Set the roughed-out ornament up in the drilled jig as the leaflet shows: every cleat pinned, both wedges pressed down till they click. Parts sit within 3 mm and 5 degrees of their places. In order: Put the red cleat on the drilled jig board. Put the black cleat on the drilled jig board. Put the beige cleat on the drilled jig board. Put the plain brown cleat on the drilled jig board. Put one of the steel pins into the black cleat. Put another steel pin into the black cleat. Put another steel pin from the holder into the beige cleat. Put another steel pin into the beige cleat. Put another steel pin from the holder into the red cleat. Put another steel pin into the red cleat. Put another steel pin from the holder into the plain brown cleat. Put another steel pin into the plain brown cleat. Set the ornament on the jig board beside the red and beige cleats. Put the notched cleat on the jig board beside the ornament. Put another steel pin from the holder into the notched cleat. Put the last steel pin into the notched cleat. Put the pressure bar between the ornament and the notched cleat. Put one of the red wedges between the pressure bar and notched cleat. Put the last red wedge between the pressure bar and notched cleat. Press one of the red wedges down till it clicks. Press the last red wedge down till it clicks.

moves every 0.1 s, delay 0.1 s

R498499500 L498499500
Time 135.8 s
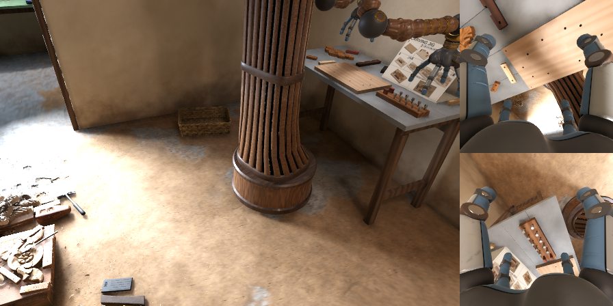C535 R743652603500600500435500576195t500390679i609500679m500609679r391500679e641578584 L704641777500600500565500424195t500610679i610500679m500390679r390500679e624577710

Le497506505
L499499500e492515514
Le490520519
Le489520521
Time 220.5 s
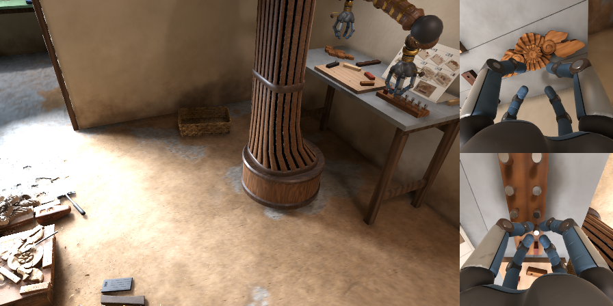C535 R733686659500600500407500538024t500479679i522500679m500522679r480500679e690580571 L716667876500600500426500567062t500541679i541500679m500459679r459500678e611590875

Rt500505500i495500500m500495500
Rt500505500i495500500m500495500r505500500
Rt500506500i495500500m500495500r506500500
Rt500502499i497500499m500497499r504500498
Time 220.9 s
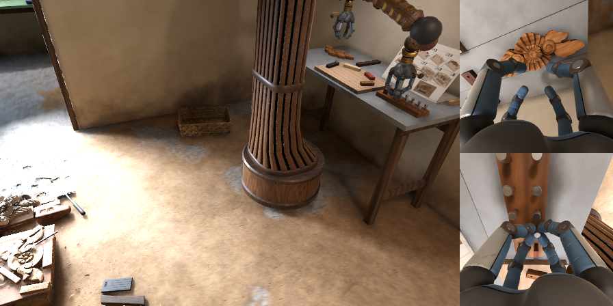C535 R733688659500600500407500538013t500485679i518500679m500518679r484500680e690581571 L716667876500600500426500567062t500541679i541500679m500459679r459500678e611590875

R499498499t500504496i493500495m500493495r508500494
R499492499t500506495i490500494m500490494r511500493
R499482500i491500494r510500494
R498474502m500492495e503490498
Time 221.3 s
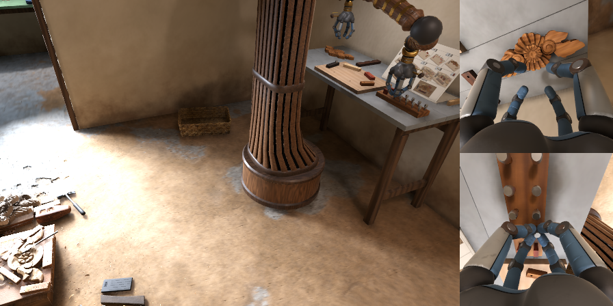C535 R733687659500600500407500538011t500486679i516500679m500516679r486499679e690580571 L716667876500600500426500567062t500541679i541500679m500459679r459500678e611590875

R496470506e504491499
R490472518i492500496
R484477531499501500500m500492496
R480487540
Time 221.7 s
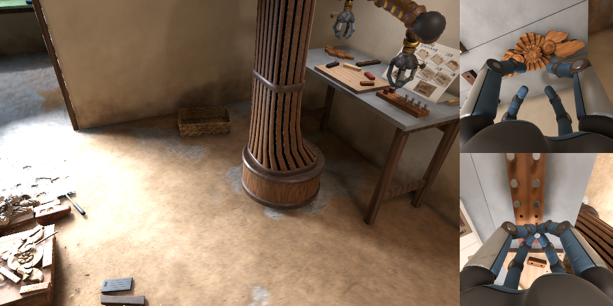C535 R731674663500600501407500538011t500486679i516500678m500516678r486499679e691576570 L716667875500600500426500567062t500541679i541500679m500459679r459500678e611590875

R478496544500500500500
R476500546
R476500546
R476501545e525527539
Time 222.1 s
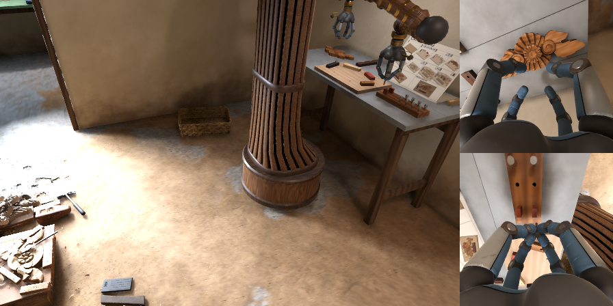C535 R722671682501600500408501539011t500486678i516500678m500516678r486499679e703584581 L716667876500600500426500567062t500541679i541500679m500459679r459500678e611590875

R476501545e523528541
R476501546e522527544
R477500546e521526547
R477500546e518525549
